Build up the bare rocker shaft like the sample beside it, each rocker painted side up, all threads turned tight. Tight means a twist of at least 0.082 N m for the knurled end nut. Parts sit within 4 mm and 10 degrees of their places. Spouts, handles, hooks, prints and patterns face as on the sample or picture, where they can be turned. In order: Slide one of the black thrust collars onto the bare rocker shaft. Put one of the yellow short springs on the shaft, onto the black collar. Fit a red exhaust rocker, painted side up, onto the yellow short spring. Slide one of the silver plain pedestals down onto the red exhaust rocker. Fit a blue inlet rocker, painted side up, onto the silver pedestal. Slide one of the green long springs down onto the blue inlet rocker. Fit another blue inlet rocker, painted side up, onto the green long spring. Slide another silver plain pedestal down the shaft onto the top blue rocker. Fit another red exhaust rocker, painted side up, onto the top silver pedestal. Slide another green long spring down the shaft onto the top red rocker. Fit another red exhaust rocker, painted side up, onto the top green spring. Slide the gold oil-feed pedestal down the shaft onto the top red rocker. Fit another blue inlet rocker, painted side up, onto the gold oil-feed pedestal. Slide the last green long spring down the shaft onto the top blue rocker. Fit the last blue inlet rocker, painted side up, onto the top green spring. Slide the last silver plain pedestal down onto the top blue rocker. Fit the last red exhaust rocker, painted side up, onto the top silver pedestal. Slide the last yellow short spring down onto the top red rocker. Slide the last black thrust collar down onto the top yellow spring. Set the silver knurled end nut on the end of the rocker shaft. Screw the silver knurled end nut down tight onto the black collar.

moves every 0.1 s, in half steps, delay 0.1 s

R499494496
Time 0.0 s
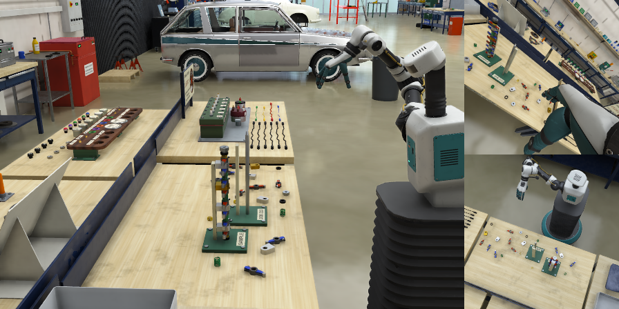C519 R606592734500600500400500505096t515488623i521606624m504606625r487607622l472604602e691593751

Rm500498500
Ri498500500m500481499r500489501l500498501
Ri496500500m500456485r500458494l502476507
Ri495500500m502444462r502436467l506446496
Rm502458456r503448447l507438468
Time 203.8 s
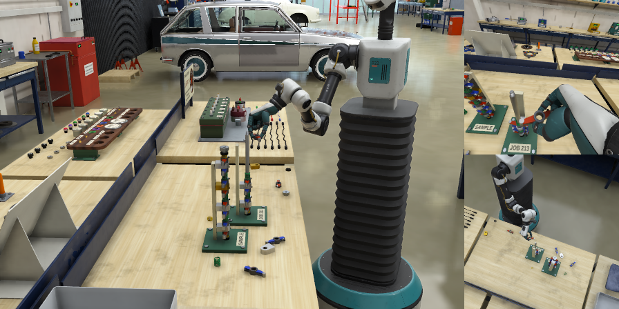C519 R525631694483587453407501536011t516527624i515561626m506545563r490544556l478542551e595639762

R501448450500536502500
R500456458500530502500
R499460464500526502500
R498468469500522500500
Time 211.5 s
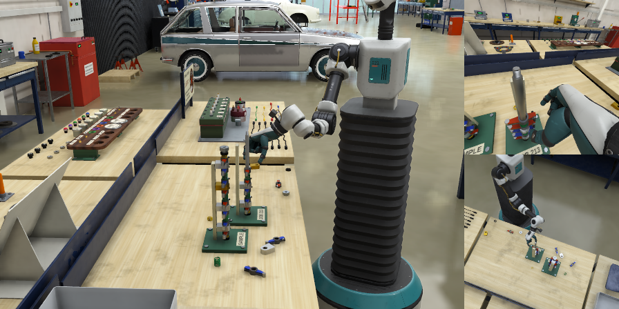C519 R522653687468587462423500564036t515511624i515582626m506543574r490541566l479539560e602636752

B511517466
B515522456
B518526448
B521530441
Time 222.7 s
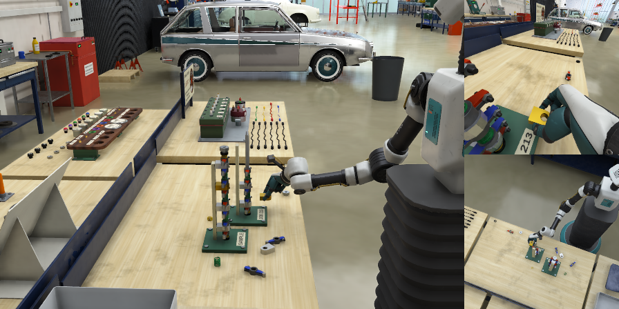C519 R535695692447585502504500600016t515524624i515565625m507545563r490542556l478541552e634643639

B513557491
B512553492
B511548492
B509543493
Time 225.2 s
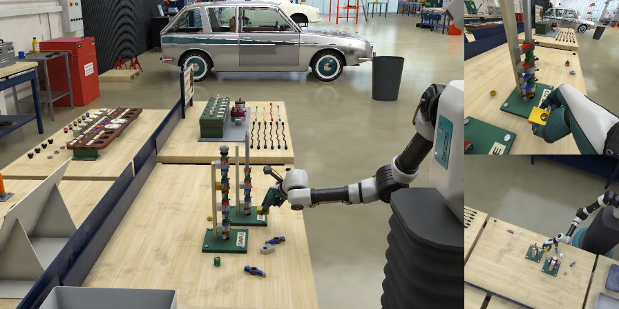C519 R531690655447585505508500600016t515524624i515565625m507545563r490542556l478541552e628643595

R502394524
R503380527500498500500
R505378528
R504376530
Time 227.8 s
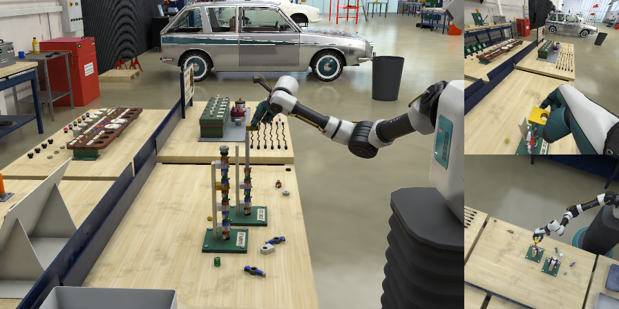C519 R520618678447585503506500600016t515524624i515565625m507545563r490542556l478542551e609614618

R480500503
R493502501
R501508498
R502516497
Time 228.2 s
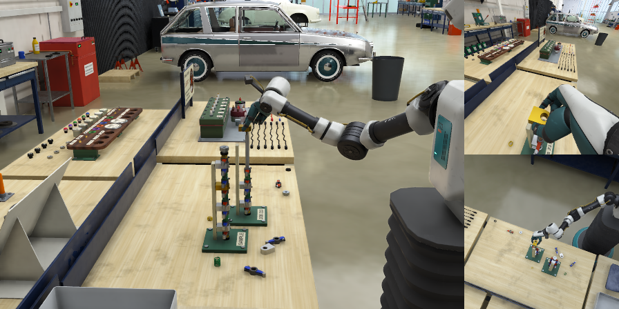C519 R514619679447585503506500600016t515524624i515566626m507545563r490543555l478542551e602613614

R502518497
R501520498
R504528497
R504540497
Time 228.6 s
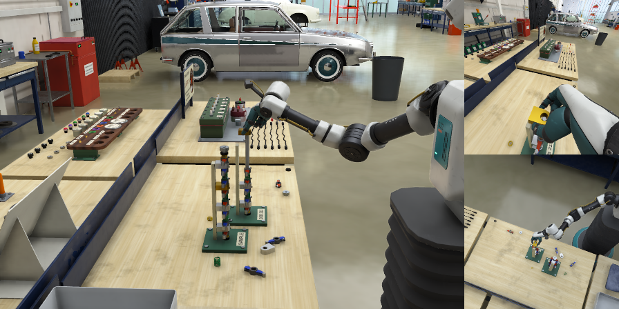C519 R514623679447585503506500600016t515524624i515566626m507545563r490543555l478542551e603615614

R502558497
R501576498
R501592498
R501596498
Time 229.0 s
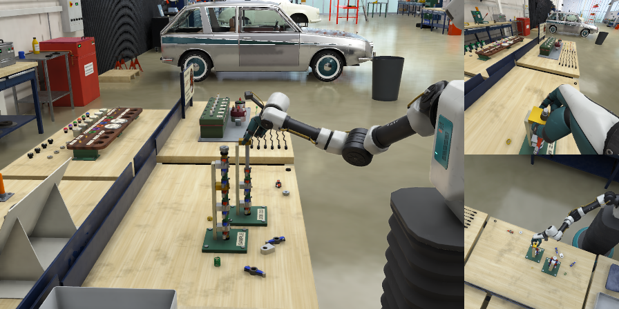C519 R515634679447585503506500600016t516524624i515565626m507545563r490543555l478542551e605619612

R502586497
R502570497
R502548497
R501528498
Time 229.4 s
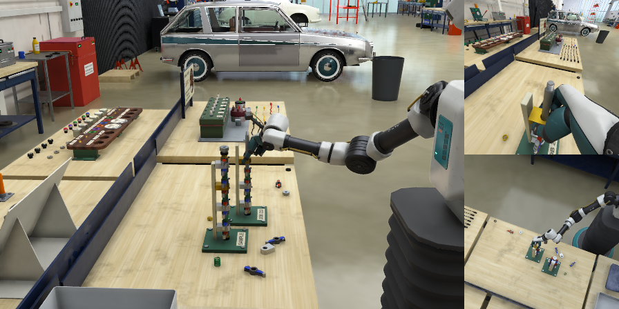C519 R515652679447585503506500600016t516524624i515565626m507545563r490543555l478542551e607624608

R501510498
hold
hold
R501496498t501514497i502486496
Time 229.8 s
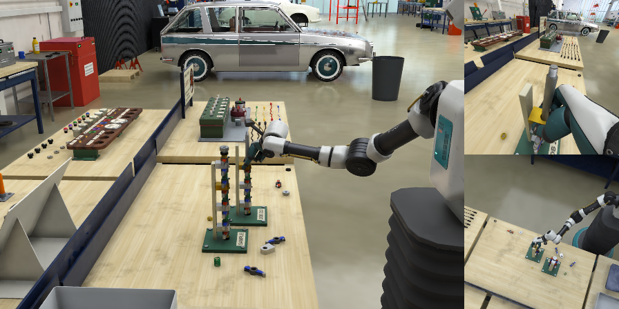C519 R515656679447585503506500600016t516524624i515565626m507545563r490543555l478542551e607625607

Rt500505499i500495499
Rt500499500i500501500
R502496497t500497500i500503500
Rt501495500i501505500
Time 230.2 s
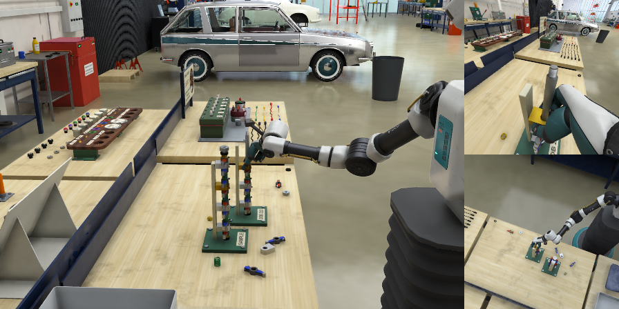C519 R514656679447585503506500600018t515522624i515567626m507545563r490543555l478542551e606625607

Rt501483500i501519500m500499505r500499504l500498503
Rt500474500i500529499m500498507l501497505
Rt500472499i500528499m500498508r500498507l501497505
Rt500482499i500519498m500500506r500499504l501499504
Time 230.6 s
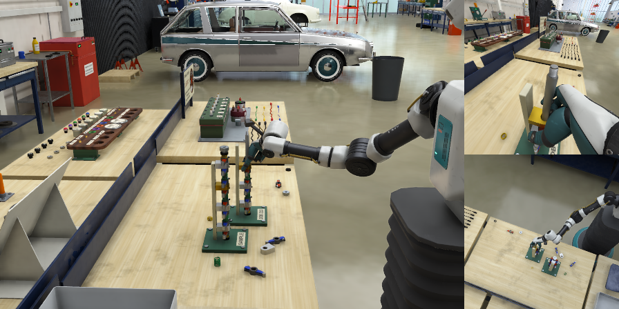C519 R514656679447585503506500600049t515502625i515590626m507543568r490541559l478540554e607625607

Rt500492499i500509499m499501504l500500504
Rm499501503r500500502
Rm499501503r500500502
R503496499m500501503r500500502l501500501
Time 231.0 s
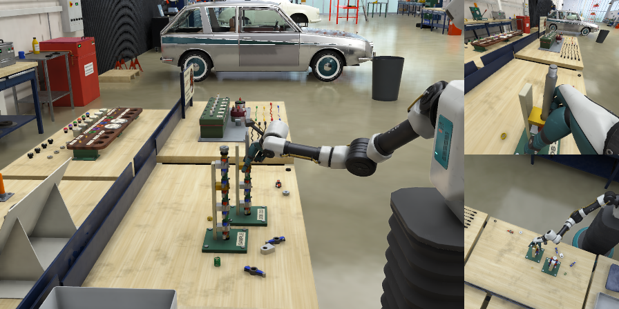C519 R515656679447585503506500600069t515490624i515604624m506543573r490540563l478539559e607625607

R508492498r500500502
R518486496
R537482496m500499499
R552482493r500500501
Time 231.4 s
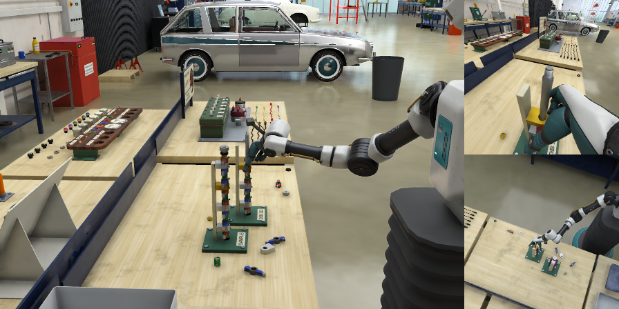C519 R516655679447585503506500600069t515490624i515604624m506544576r490540565l479539559e608625608

R559488485501496498500
R553496470499492497500
R543510448499486497500
R531520433500480500500
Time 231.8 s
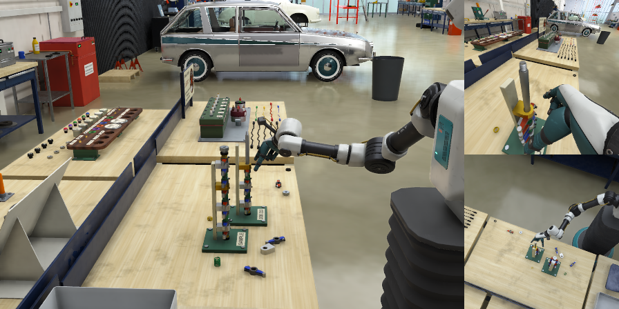C519 R527654675448585502503500600069t515490624i515604624m506543575r490540566l479539559e623626614

R520534415500474500500
R513540404498470499500
R504546395498468499500
R500546394501468498500
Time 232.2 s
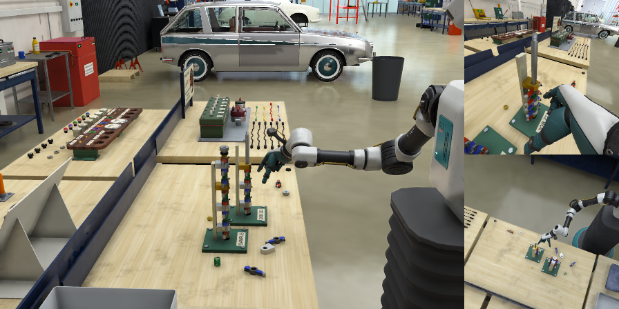C519 R530661659448585493486500599069t515490624i515604624m506543575r490540566l479539559e636628615

R495548394501468498500
R494550393500466500500
R494550393498466499500
R493550395500466500500
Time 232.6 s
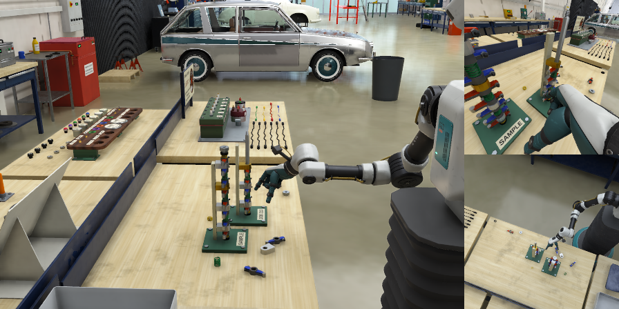C519 R530671638452586482465500594069t515490624i515604624m506543575r490540566l479539559e641636607

R491548394500466500500
R490548396500468500500
R491550394501468498500
R490550396501468498500
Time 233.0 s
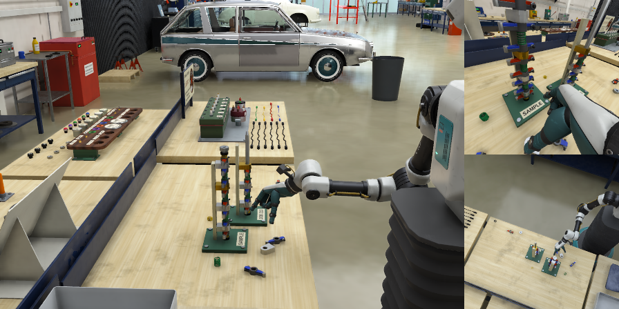C519 R528681617457586472445500584069t515490624i515604624m506543575r490540566l479539559e642644595

R490548396500468500500
R489546397500468500500
R491542406500470500500
R491538417501474498500
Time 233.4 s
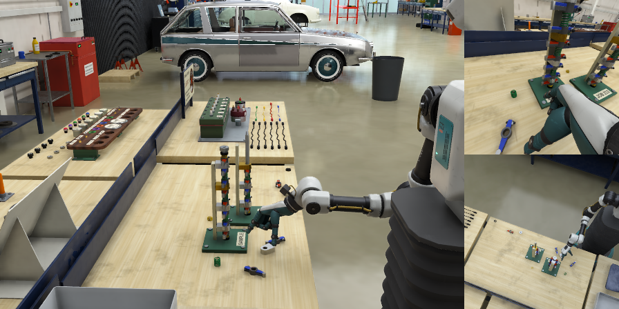C519 R526691597464586464429499570069t515490624i515604624m506543575r490540566l479539559e640650580

R493534427500478500500
R494528437500482500500
R496522450500484500500
R495514460500488500500
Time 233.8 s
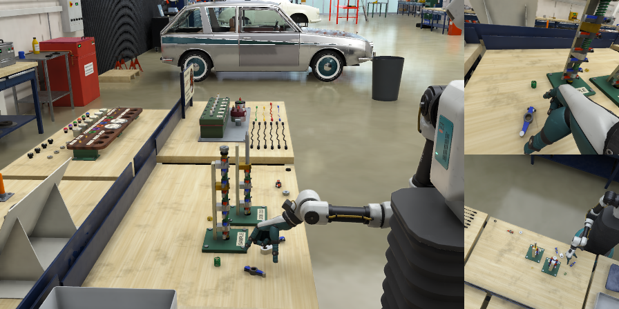C519 R525698584470587460419500559069t515490624i515604624m506543575r490540566l479539559e638652570

R497508473500492500500
R499506481
R500502491500498500500
hold
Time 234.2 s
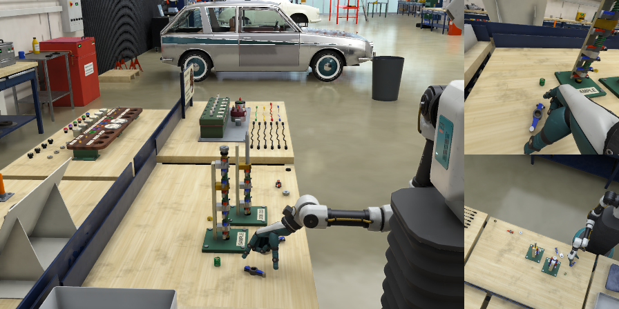C519 R525700579472587459416500555069t515490624i515604624m506543575r490540566l479539559e637653567

hold
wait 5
R498498499
hold
hold
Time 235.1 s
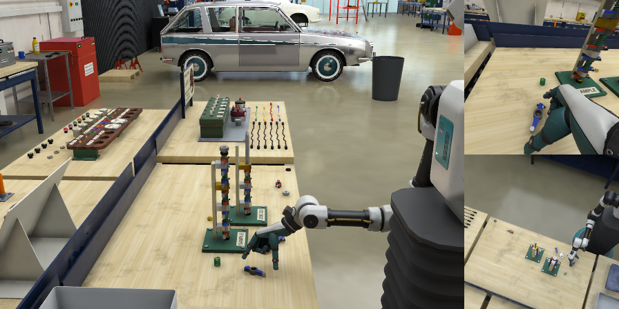C519 R525700579472587458416500555069t515490624i515604624m506543575r490540566l479539559e637653566

hold
R494508499t500507501i500495501
R487518499
R482530499i500494500
R484532500t500504500i500495500
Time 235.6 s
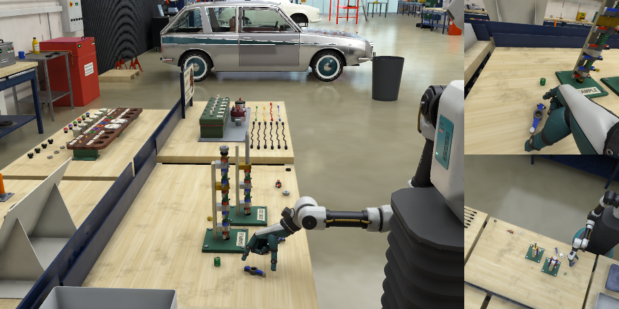C519 R524702579472587458416500555061t515495625i515599625m506543575r490540566l479539559e635653566

R491528500501500498500t500504500i500495500
R496518500i500494500
R498506499t499503500i499494500
Rt499503500i499495500
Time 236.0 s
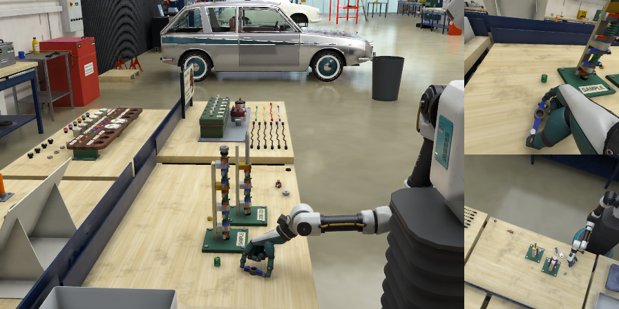C519 R521708579473587458416500555053t516500625i515593625m506543575r490540566l479539559e632653566

R501498498t500503500i500494500
Rt500501500i500497500
Rt501505501i501493501m500500498r500500499l500500499
Rt500511501i501490501m500500497r500500497l500500497
Rt500512500i501489500m500500497
Rm500500497r500500497
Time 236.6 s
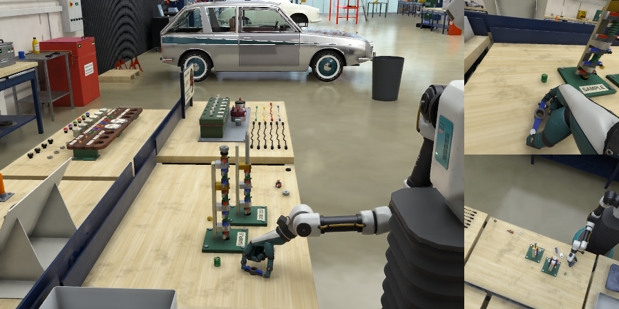C519 R521708579473587459416500555050t516501625i515588626m506543573r490540565l479539558e631653566

Rt500511500m500500497r500500497l501501498
R501492498m501500497l501501498
R501482498m501500497r500500497l501501498
R500466500m500500497r500500497l500500498
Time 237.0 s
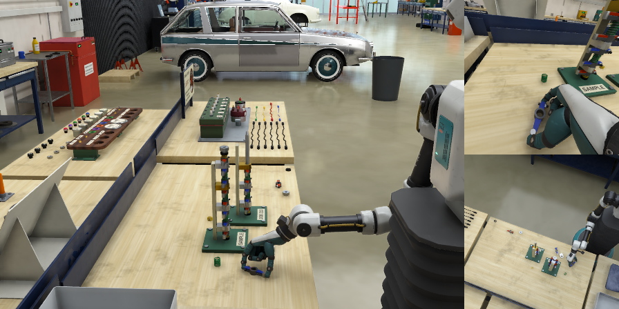C519 R521708579473587458416500555049t515502624i515588625m506543569r490540561l479540555e631653565

R499446502
R501428510500504500500m500500497r500501497l500500498
R504416525500508500500
R507410545500514500500
